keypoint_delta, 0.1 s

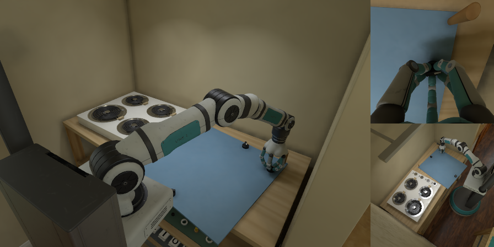R 433 723 825, 0 100 0, -9 0 -100, 19, tips 0 -17 147, 18 -6 147, 11 17 147, -9 12 147, -21 -7 147. Base. Camera 761, 1 51 86, 100 -2 0

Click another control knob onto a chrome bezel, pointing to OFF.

R500502500498499493500499507t500506500i500500500m501499500r504495500l500499500 B500500500
